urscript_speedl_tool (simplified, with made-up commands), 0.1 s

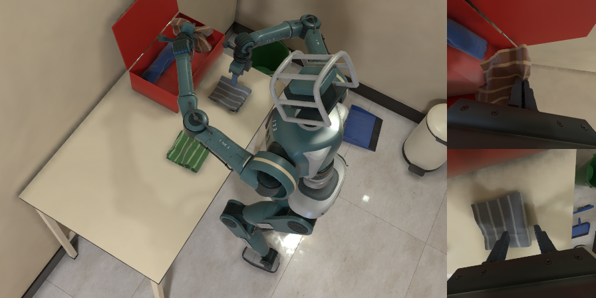R 176 1686 1240, -3 100 -4, 48 5 88, 51. L -36 1518 1346, 7 46 89, 25 -87 43, 3. Base. Camera 1758, 6 88 47, 100 -7 0

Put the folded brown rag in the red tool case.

right: speedl(in_tool([0.000, 0.000, 0.000, 0.00, 0.00, 0.00]), a=5)
right: rq_move(136)
left: speedl(in_tool([0.000, 0.000, 0.000, 0.00, 0.00, 0.00]), a=5)
left: rq_move(255)
set_base([0.000, 0.000, 0.00])
